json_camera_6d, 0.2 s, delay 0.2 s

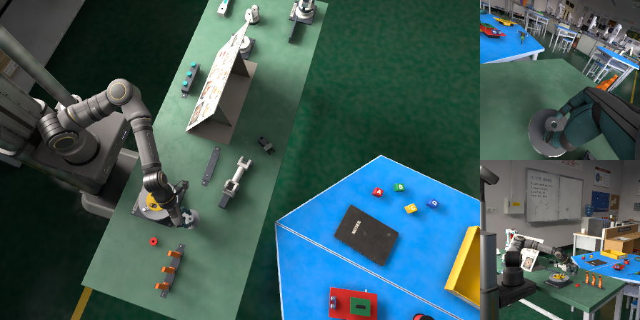R -187 218 1149, 38 27 88, 7 95 -31, 14, tips 13 20 105, 13 55 105, 6 37 56. Base. Camera 1212, 0 -32 -95
{"arm": {"position": [-0.187, 0.218, 1.149], "rotation": [0.921, -0.180, -0.346, 0.067, 0.947, -0.314], "gripper": 0.014, "thumb": [0.013, 0.020, 0.105], "index": [0.013, 0.055, 0.105], "middle": [0.006, 0.037, 0.056]}, "base": [0.000, 0.000, 0.000]}

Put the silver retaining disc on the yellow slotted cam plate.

{"arm": {"position": [-0.227, 0.183, 1.115], "rotation": [0.849, -0.464, -0.251, 0.390, 0.873, -0.294], "gripper": 0.000, "thumb": [0.014, 0.031, 0.102], "index": [0.014, 0.045, 0.103], "middle": [0.006, 0.038, 0.053]}, "base": [0.000, 0.000, 0.000]}
